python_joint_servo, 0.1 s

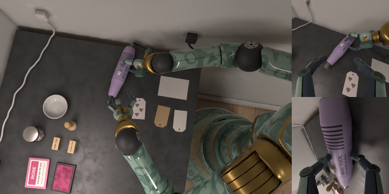R joints 62 -13 -78 47 -145 38 36, 493 208 38, 51 50 -70, -62 -35 -70, 28, tips 0 -19 96, 0 20 96. L joints -4 37 21 122 60 -65 73, 398 287 140, 76 -31 -57, -38 -92 0, 44, tips 0 28 96, 0 -27 97. Torso joints 346. Camera 224 310 954, 15 -10 -98, -58 -81 -1
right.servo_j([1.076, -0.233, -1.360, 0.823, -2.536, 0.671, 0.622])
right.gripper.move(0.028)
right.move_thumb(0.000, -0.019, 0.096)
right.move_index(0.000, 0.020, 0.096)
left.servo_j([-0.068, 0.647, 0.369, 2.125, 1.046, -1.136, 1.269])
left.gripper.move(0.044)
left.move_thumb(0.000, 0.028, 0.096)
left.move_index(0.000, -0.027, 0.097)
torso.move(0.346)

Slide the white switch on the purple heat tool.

right.servo_j([1.075, -0.233, -1.361, 0.821, -2.535, 0.670, 0.621])
right.gripper.move(0.029)
right.move_thumb(0.000, -0.021, 0.096)
right.move_index(0.000, 0.021, 0.097)
